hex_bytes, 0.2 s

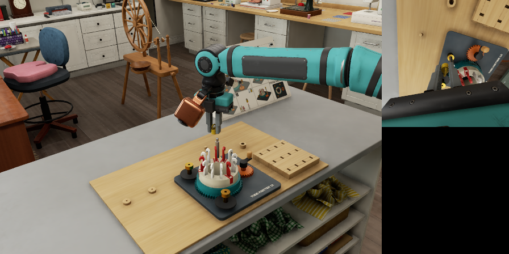R 48 527 987, 0 100 0, 90 0 -43, 16. Camera 674, -2 46 89, 100 5 0

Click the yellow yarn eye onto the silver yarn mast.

7B484B8387F68127AEFF3
